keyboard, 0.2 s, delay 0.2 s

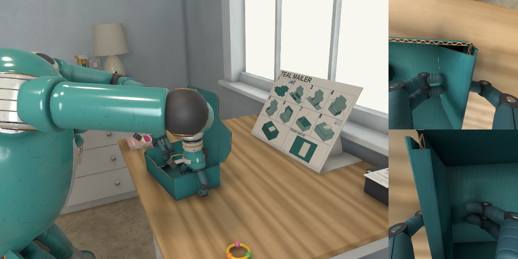R -29 522 868, 0 100 1, -48 -1 88, 40, tips 0 -29 130, 12 28 130, -12 28 131. L -138 486 1042, 18 98 0, -47 9 88, 34, tips 0 28 129, 12 -23 130, -12 -22 130. Base. Camera 524, -2 34 94, 100 7 0

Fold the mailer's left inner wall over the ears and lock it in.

R> z7 L> f4 w2 i3 l4 x8 thumb 0 -1 0 index 0 1 0 middle 0 2 -1
